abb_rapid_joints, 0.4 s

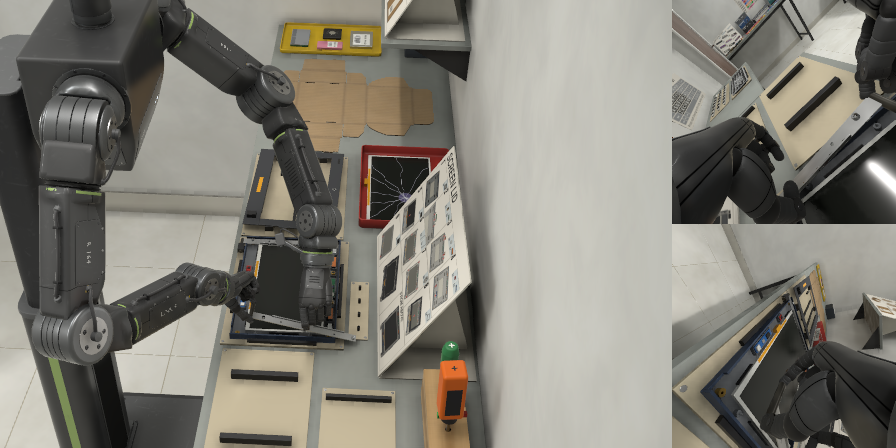R joints -4 39 -58 110 9 -26 -33, 293 -58 60, 50 0 -86, 3 100 2, 23, tips 13 15 105, 13 63 105, 5 38 53, -8 36 47, -18 36 42. L joints 49 12 -96 67 83 -32 -45, 410 -76 54, 0 0 -100, 2 100 0, 15, tips 14 -20 90, 15 -59 92, 5 -37 62, -8 -34 55, -18 -33 50. Torso joints 926. Base. Camera 497 -1325 1340, -2 77 -64, 100 5 2
T_ROB_R: MoveAbsJ [-4.1,39.4,-57.9,109.6,8.7,-26.4,-32.9], vmax, fine, tool0;
T_ROB_R: g_MoveTo 22.6;
T_ROB_R: Set_thumb [13.1,15.0,104.6];
T_ROB_R: Set_index [13.3,62.5,105.2];
T_ROB_R: Set_middle [5.4,37.9,52.9];
T_ROB_R: Set_ring [-8.1,36.0,47.2];
T_ROB_R: Set_little [-18.4,35.6,42.3];
T_ROB_L: MoveAbsJ [48.7,11.7,-95.8,67.4,82.6,-32.5,-44.5], vmax, fine, tool0;
T_ROB_L: g_MoveTo 15.1;
T_ROB_L: Set_thumb [14.2,-20.0,90.4];
T_ROB_L: Set_index [14.6,-58.8,91.7];
T_ROB_L: Set_middle [5.4,-36.6,62.4];
T_ROB_L: Set_ring [-8.1,-33.7,55.3];
T_ROB_L: Set_little [-17.7,-32.7,50.1];
Set_torso [925.8];
Set_base [0.0,0.0,0.0];

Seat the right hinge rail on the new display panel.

T_ROB_R: g_MoveTo 7.5;
T_ROB_R: Set_thumb [14.7,38.9,98.6];
T_ROB_R: Set_index [15.6,40.4,99.1];
T_ROB_R: Set_middle [5.5,37.9,52.8];
T_ROB_R: Set_ring [-8.3,35.3,46.9];
T_ROB_R: Set_little [-18.2,35.6,42.2];
T_ROB_L: MoveAbsJ [44.1,7.3,-92.9,56.0,88.7,-32.3,-57.4], vmax, fine, tool0;
T_ROB_L: g_MoveTo 15.0;
T_ROB_L: Set_thumb [14.3,-20.3,90.4];
T_ROB_L: Set_index [14.6,-58.2,91.7];
T_ROB_L: Set_middle [5.4,-36.6,62.5];
T_ROB_L: Set_ring [-8.1,-33.6,55.1];
T_ROB_L: Set_little [-17.5,-32.7,50.2];
